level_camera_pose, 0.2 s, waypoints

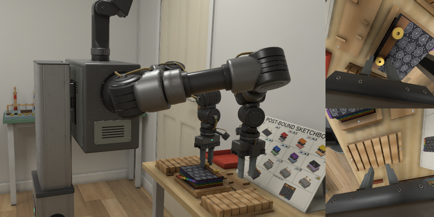R 306 416 1118, 0 100 0, 92 0 40, 34. L 202 468 1373, 0 100 -1, -77 0 -63, 34. Base. Camera 544, 1 17 99, 100 -3 0
R576604529500600500592500540034 L551617593500600499423500437034 B500500500

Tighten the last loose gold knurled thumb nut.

R576604530 L550617593500600500458500409014 B501500500
